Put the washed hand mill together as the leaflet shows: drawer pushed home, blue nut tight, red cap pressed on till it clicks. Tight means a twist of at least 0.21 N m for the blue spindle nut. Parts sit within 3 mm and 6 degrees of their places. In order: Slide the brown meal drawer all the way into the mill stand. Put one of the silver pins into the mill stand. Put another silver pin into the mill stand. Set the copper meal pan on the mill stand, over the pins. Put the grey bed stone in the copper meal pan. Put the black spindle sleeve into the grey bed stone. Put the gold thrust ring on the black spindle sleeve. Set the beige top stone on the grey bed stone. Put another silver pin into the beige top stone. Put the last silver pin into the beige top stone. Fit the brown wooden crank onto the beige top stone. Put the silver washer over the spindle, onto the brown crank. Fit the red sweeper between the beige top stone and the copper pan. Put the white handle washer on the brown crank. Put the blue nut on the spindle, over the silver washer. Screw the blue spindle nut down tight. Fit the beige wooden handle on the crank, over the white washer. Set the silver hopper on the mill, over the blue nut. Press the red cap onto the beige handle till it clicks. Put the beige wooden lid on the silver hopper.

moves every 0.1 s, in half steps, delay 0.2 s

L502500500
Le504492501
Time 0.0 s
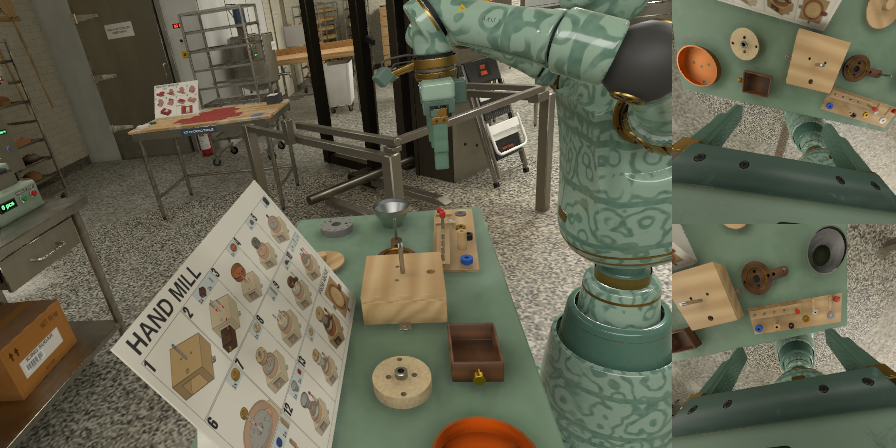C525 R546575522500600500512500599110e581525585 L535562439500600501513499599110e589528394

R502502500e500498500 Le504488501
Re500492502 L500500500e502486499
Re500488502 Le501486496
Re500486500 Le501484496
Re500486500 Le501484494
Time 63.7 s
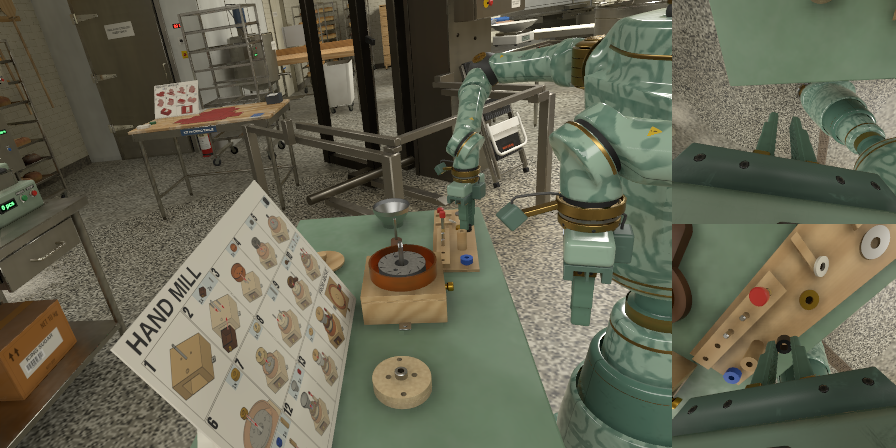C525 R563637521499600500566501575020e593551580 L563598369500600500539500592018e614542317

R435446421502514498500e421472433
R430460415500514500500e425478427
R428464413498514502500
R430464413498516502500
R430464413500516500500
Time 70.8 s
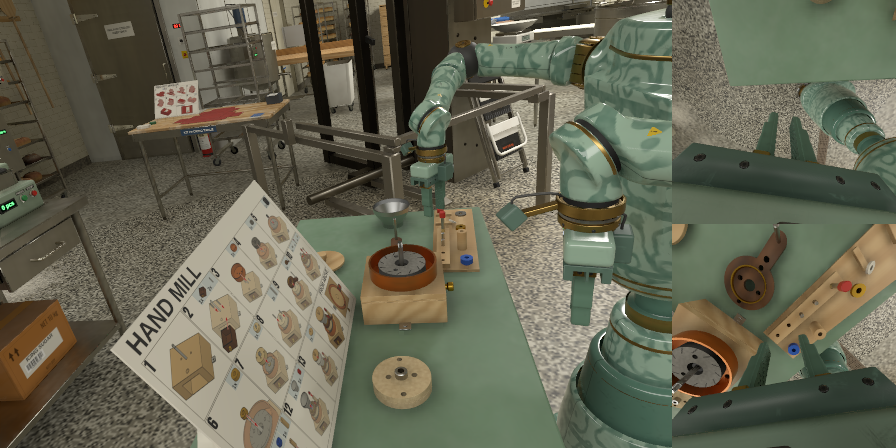C525 R542619506499600499566502575041e576542564 L563598369500600500539500592018e614542317

R558554588500480500500
R556552586500480498500
R552552582502480500500
R543544568502484500500
R534532551502488500500
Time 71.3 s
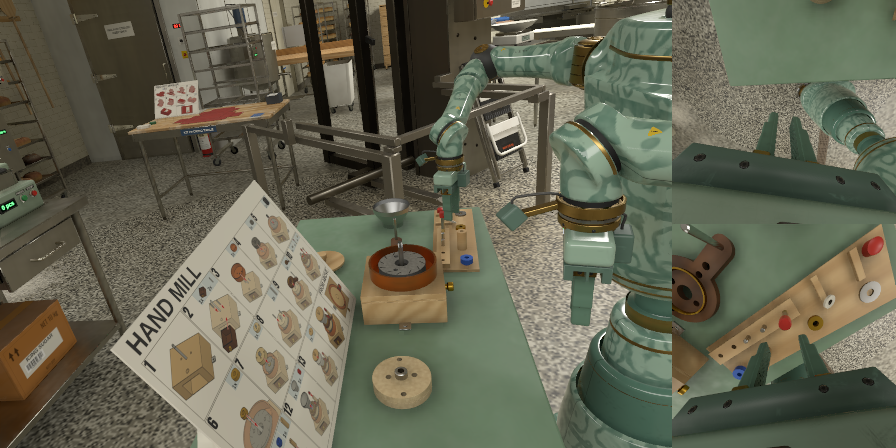C525 R558635530499600499549501587041e598548582 L563598369500600500539500592018e614542317

R521518531
R511510516500496500500
hold
R502500502
hold
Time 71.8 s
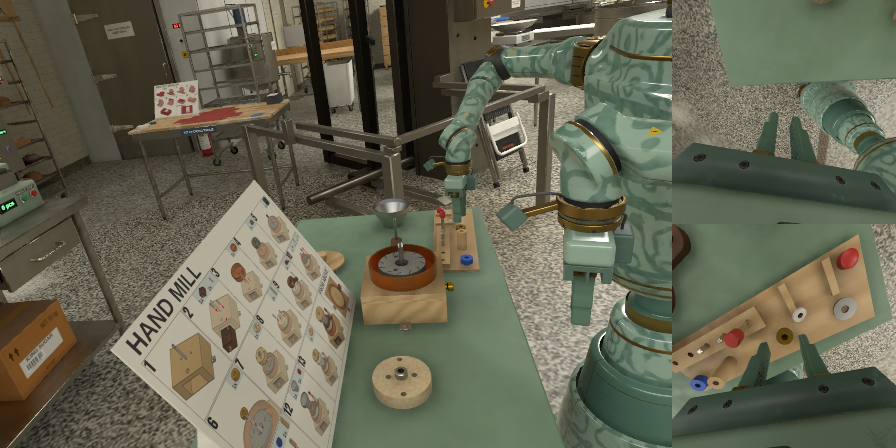C525 R563640538499600499544501590041e605550586 L563598369500600500539500592018e614542317

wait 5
R500500498
hold
hold
hold
R500516500
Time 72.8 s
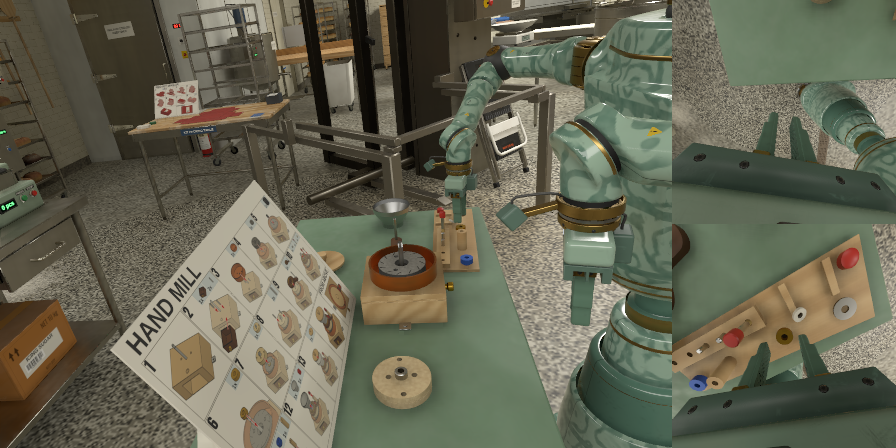C525 R563640538499600500544501590041e605550586 L563598369500600500539500592018e614542317

R500532500502502498500
R502534500
R500524500500500500500
R502514500
hold
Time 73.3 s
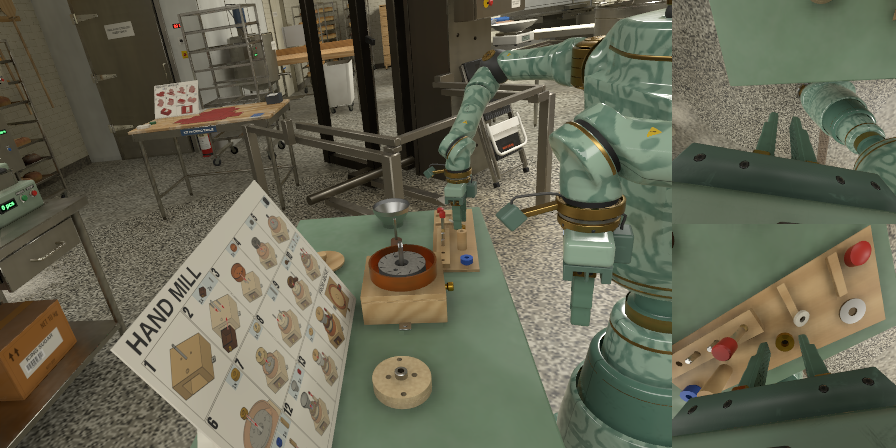C525 R562646538500600500544500590041e602552584 L563599369500600500539500592018e614542317

hold
R500498500500500500474
hold
hold
hold
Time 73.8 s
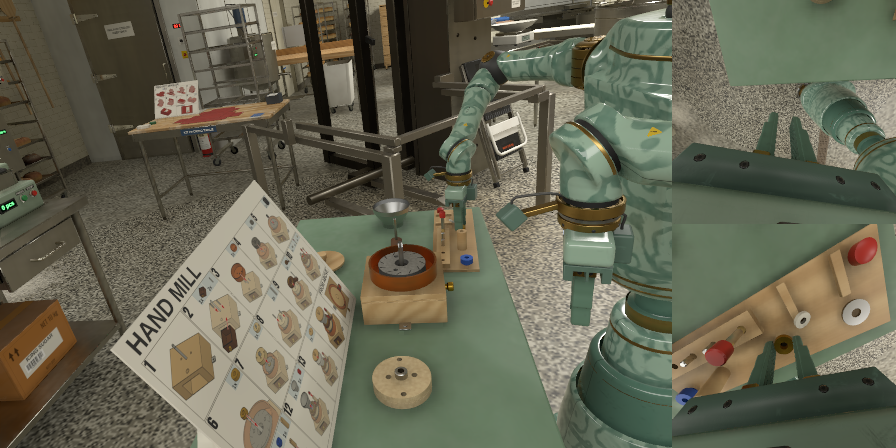C525 R563647538500600500544500590025e602552584 L563598369500600500539500592018e614542317

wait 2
R500478498
R496452496500502500500
R487424483500506500500
R478410465500510500500
R463416442500518500500
